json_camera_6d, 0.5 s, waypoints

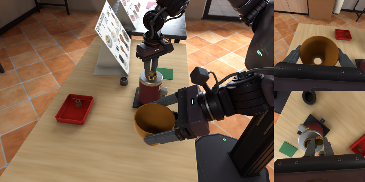R 53 -77 754, -3 75 66, -82 36 -45, 21. L 39 72 458, -83 32 45, 15 -66 74, 94. Base. Camera 641, 2 -75 -67
{"right": {"position": [0.053, -0.077, 0.754], "rotation": [0.574, 0.553, -0.603, -0.818, 0.364, -0.445], "gripper": 0.021}, "left": {"position": [0.039, 0.072, 0.458], "rotation": [-0.532, -0.684, -0.500, 0.150, -0.657, 0.739], "gripper": 0.094}, "base": [0.000, 0.000, 0.000]}

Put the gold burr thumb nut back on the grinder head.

{"right": {"position": [0.063, -0.112, 0.789], "rotation": [0.781, 0.427, -0.456, -0.624, 0.506, -0.595], "gripper": 0.000}, "left": {"position": [0.039, 0.072, 0.458], "rotation": [-0.532, -0.683, -0.500, 0.150, -0.657, 0.739], "gripper": 0.088}, "base": [0.000, 0.000, 0.000]}
